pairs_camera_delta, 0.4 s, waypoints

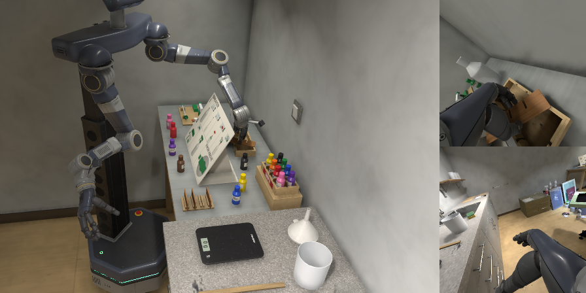R -383 262 1269, 68 71 16, -33 49 -81, 96, tips 15 -12 123, 21 106 124, 4 106 125, -13 107 122, -28 104 102. L 113 -36 1958, -14 83 55, -22 51 -83, 34, tips 15 -22 124, 24 -71 125, 6 -71 125, -10 -42 58, -22 -41 52. Base. Camera 1067, 6 -84 -54

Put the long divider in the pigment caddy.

R: position x=+0 y=+0 z=+0 thumb thumb_x=+0 thumb_y=+0 thumb_z=+0 | L: position x=-3 y=+2 z=+0 rotation rx=+0.1 ry=-0.2 rz=+0.2 grip=-16 thumb thumb_x=+1 thumb_y=-1 thumb_z=+0 index index_x=+0 index_y=+1 index_z=+0 middle middle_x=+0 middle_y=+1 middle_z=+0 ring ring_x=+0 ring_y=+1 ring_z=+2 little little_x=+1 little_y=+0 little_z=+2 | base forward=+0 left=+0 turn_left=+0.0
